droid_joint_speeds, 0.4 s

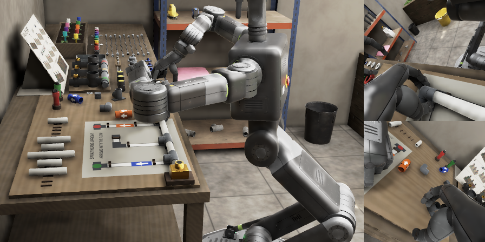R joints 110 42 -94 135 66 -73 73, 387 -66 953, 0 0 -100, 90 43 0, 56, tips 15 11 125, 24 82 125, 6 83 126, -10 40 66, -22 39 59. L joints 93 54 -90 121 114 -62 -48, 342 113 889, 0 0 -100, 31 95 0, 28, tips 15 -25 124, 24 -68 126, 6 -68 125, -10 -43 56, -21 -42 51. Torso joints 226. Base. Camera -188 1686 1571, 25 -89 -38, -96 -28 2

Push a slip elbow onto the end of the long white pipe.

[-0.01, -0.03, 0.00, 0.00, -0.01, -0.01, 0.03, 0.42, 0.000, 0.000, 0.000, 0.000, 0.000, 0.000, 0.000, 0.000, 0.000, 0.000, 0.000, 0.000, 0.000, 0.000, 0.000, 0.01, -0.01, 0.01, -0.01, 0.02, -0.02, 0.01, 0.64, -0.003, 0.021, 0.002, 0.002, -0.016, 0.002, 0.000, -0.014, 0.002, 0.000, 0.000, 0.004, 0.000, 0.000, 0.000, 0.000, 0.000, 0.000, 0.000]
